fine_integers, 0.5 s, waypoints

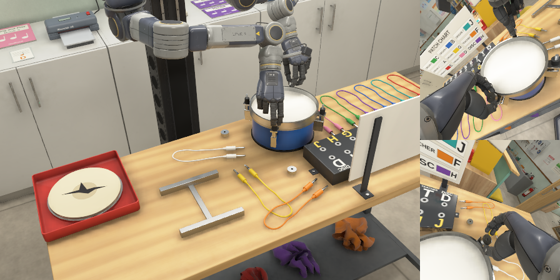R 522 43 142, 1 -1 -100, 83 -56 1, 28, tips 10 25 124, 25 67 125, 7 69 125, -10 43 56, -22 42 51. L 363 231 132, -2 0 -100, -100 9 2, 20, tips 16 -31 123, 23 -66 125, 6 -65 124, -10 -40 64, -21 -39 58. Base. Camera 1361 -614 866, -71 37 -60, 50 86 -6
52176,4277,14224,27692,14621,26,2843,1037,2469,12416,2468,6729,12522,692,6893,12495,-1015,4310,5584,-2214,4207,5091,36294,23080,13225,21105,-23122,-177,1960,1552,-3115,12326,2350,-6619,12540,612,-6531,12423,-951,-4010,6359,-2115,-3933,5792,0,0,0

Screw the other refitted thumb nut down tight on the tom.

48797,2865,16195,25495,18303,34,3599,1453,2140,12417,2358,7249,12521,677,7221,12488,-1004,3939,6447,-2130,3962,5818,36354,23044,13294,11586,-29123,19,460,1720,-4888,11715,2147,-5212,12139,616,-5518,12128,-947,-4006,5931,-2088,-4040,5373,-11,-2,0
